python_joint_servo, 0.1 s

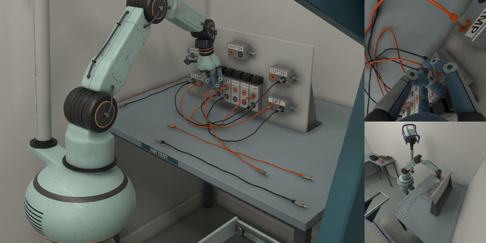R joints -12 33 79 -6 50 18, 595 115 107, 18 -1 -98, 98 -4 18, 14, tips 0 27 100, 9 -2 142, -9 -1 142. Torso joints 249. Base. Camera -644 -1115 778, 59 68 -43, 74 -67 -4
arm.servo_j([-0.209, 0.574, 1.375, -0.107, 0.866, 0.311])
arm.gripper.move(0.014)
arm.move_thumb(0.000, 0.027, 0.100)
arm.move_index(0.009, -0.002, 0.142)
arm.move_middle(-0.009, -0.001, 0.142)
torso.move(0.249)
base.move(0.000, 0.000, 0.000)

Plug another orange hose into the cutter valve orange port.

arm.servo_j([-0.216, 0.531, 1.456, -0.143, 0.754, 0.348])
arm.gripper.move(0.000)
arm.move_index(-0.004, 0.000, 0.136)
arm.move_middle(0.003, -0.001, 0.136)
